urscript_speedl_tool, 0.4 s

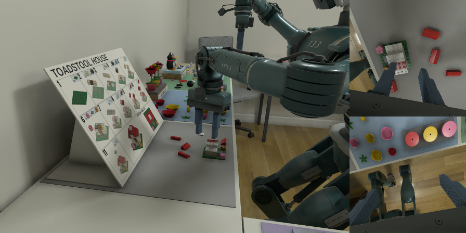R 266 105 1119, 0 100 0, 20 0 98, 110. L 95 303 697, 0 100 0, -80 0 59, 41. Base. Camera 363, 0 35 94, 100 -1 0

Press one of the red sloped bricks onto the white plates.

speedl(in_tool([0.000, 0.000, 0.000, 0.00, 0.00, 0.00]), a=5) # right
rq_move(0) # right
speedl(in_tool([0.013, 0.034, 0.002, 0.01, 0.00, 0.69]), a=5) # left
rq_move(160) # left
set_base([0.000, 0.000, 0.000])
